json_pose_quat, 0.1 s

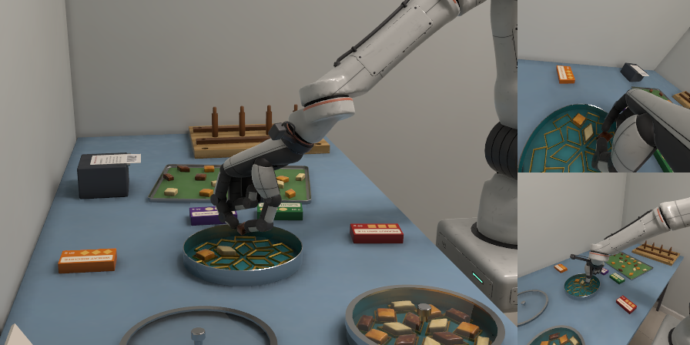R 630 41 43, 15 14 -98, 68 -73 0, 6, tips 25 45 155, 26 83 157, 9 63 91, -14 59 82, -31 59 74. Base. Camera 777 1225 526, -14 -94 -30, -99 15 0
{"arm": {"position": [0.630, 0.041, 0.043], "rotation": [0.037, -0.927, -0.362, -0.093], "gripper": 0.006, "thumb": [0.025, 0.045, 0.155], "index": [0.026, 0.083, 0.157], "middle": [0.009, 0.063, 0.091], "ring": [-0.014, 0.059, 0.082], "little": [-0.031, 0.059, 0.074]}, "base": [0.000, 0.000, 0.000]}

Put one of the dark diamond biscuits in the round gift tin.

{"arm": {"position": [0.630, 0.047, 0.022], "rotation": [0.044, -0.911, -0.400, -0.094], "gripper": 0.000, "thumb": [0.025, 0.050, 0.153], "index": [0.026, 0.079, 0.155], "middle": [0.009, 0.062, 0.092], "ring": [-0.015, 0.060, 0.082], "little": [-0.030, 0.058, 0.074]}}
